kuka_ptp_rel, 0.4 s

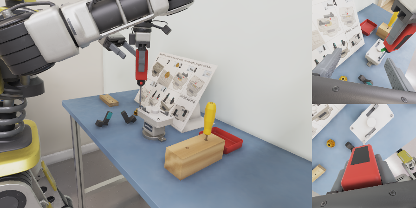R joints 113 12 -97 92 -67 87 -78, 400 14 1107, 0 0 -100, -40 -92 0, 42. L joints 114 80 -108 132 102 -34 -6, 413 154 1132, 49 -69 -53, -82 -57 0, 84. Torso joints 455. Base. Camera 46 -682 1256, 49 80 -35, 86 -50 6

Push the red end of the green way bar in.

R: PTP_REL {A1 1.36, A2 8.14, A3 1.09, A4 4.17, A5 0.54, A6 2.86, A7 -3.20}
R: GRIP(31.5)
L: PTP_REL {A1 0.01, A2 -0.11, A3 -0.03, A4 0.07, A5 -0.25, A6 0.05, A7 0.28}
